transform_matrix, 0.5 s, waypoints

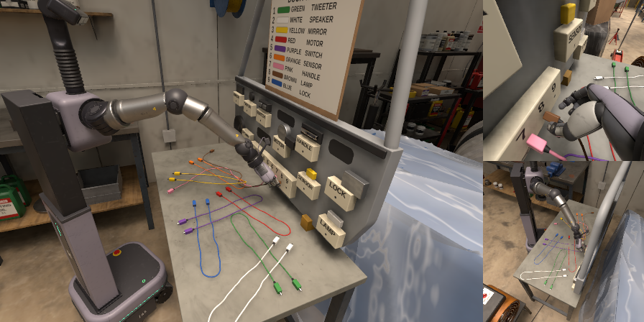R 464 -678 121, 66 -12 -74, -45 -85 -26, 17, tips 12 19 104, 13 60 105, 5 36 62, -8 34 55. Base. Camera -294 -1093 673, 69 54 -48, 63 -77 3
matrix: 0.595 -0.453 0.664 0.464 -0.510 -0.851 -0.124 -0.678 0.622 -0.265 -0.737 0.121; gripper: 0.017; thumb: 0.012 0.019 0.104; index: 0.013 0.060 0.105; middle: 0.005 0.036 0.062; ring: -0.008 0.034 0.055
base: 0.000 0.000 0.000

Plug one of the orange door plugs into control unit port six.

matrix: 0.593 -0.452 0.667 0.471 -0.505 -0.853 -0.130 -0.679 0.627 -0.260 -0.734 0.110; index: 0.013 0.059 0.105; middle: 0.006 0.036 0.062; ring: -0.008 0.034 0.054
